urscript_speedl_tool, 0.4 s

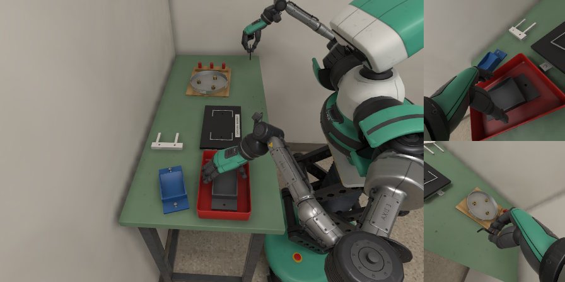R 171 521 1128, -1 100 0, -100 -1 7, 0, tips 15 39 124, 24 54 125, 6 53 125, -10 43 56, -22 41 51. L 30 626 476, -1 100 0, 100 1 -6, 96, tips 15 12 123, 21 -106 124, 4 -106 126, -12 -107 121, -28 -104 103. Base. Camera 695, -1 71 71, 100 2 0

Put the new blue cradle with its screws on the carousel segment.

speedl(in_tool([0.000, 0.000, 0.000, 0.00, 0.00, 0.00]), a=5) # right
rq_move(255) # right
set_thumb([0.000, 0.000, 0.000]) # right
set_index([0.000, 0.000, 0.000]) # right
set_middle([0.000, 0.000, 0.000]) # right
set_ring([0.000, 0.000, 0.000]) # right
set_little([0.000, 0.000, 0.000]) # right
speedl(in_tool([-0.012, -0.124, -0.093, 0.01, 0.00, -0.23]), a=5) # left
rq_move(1) # left
set_thumb([0.000, 0.000, 0.000]) # left
set_index([0.000, 0.000, 0.000]) # left
set_middle([0.000, 0.000, 0.000]) # left
set_ring([0.000, 0.000, 0.000]) # left
set_little([0.000, 0.000, 0.000]) # left
set_base([0.000, 0.000, 0.000])
